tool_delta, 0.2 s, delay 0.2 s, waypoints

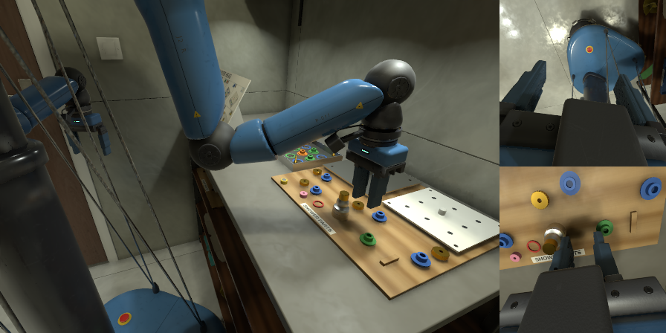R 246 282 420, 7 100 0, 38 -2 -92, 30. L -527 331 752, 0 100 0, 100 0 -9, 94. Base. Camera 377, 1 46 89, 100 -1 0

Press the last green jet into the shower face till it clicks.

R487540514501494500500 L500500501500501501500 B500500500
